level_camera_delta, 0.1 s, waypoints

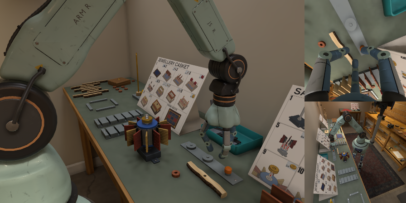R 190 370 568, -1 100 0, 87 1 -49, 34, tips 0 -25 147, 22 12 146, -21 12 147. Base. Camera 455, -1 34 94, 100 3 0

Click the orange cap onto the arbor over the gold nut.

R528526486500500499501t500500500i500500500m500500500 B500500500
